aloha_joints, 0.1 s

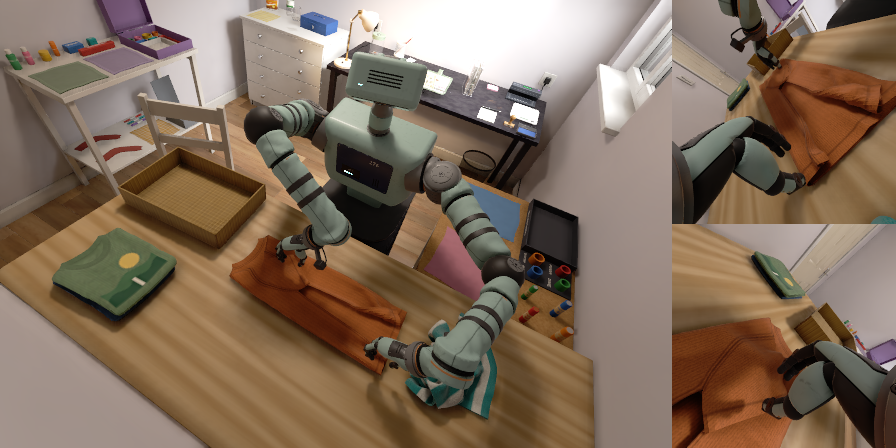R joints 127 23 -108 93 -110 114 -56, 455 -29 54, 0 0 -100, 20 -98 0, 36, tips 12 15 105, 18 64 105, 3 64 105. L joints 72 66 -49 70 150 -102 -40, 564 300 61, 0 0 -100, -1 100 0, 34, tips 13 -16 104, 18 -63 105, 4 -63 105. Torso joints 205. Base. Camera 873 245 794, -62 -24 -75, -49 86 12
[1.265, 1.160, -0.854, 1.225, 2.613, -1.783, -0.694, 0.42, 0.013, -0.016, 0.104, 0.018, -0.063, 0.105, 0.004, -0.063, 0.105, 2.225, 0.404, -1.888, 1.622, -1.911, 1.998, -0.970, 0.45, 0.012, 0.015, 0.105, 0.018, 0.064, 0.105, 0.003, 0.064, 0.105, 0.205, 0.000, 0.000, 0.000]

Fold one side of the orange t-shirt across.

[1.264, 1.153, -0.855, 1.218, 2.608, -1.781, -0.697, 0.43, 0.013, -0.015, 0.104, 0.018, -0.063, 0.105, 0.004, -0.062, 0.105, 2.253, 0.417, -1.857, 1.669, -1.958, 1.992, -1.049, 0.45, 0.012, 0.015, 0.105, 0.018, 0.064, 0.105, 0.003, 0.064, 0.105, 0.205, 0.000, 0.000, 0.000]
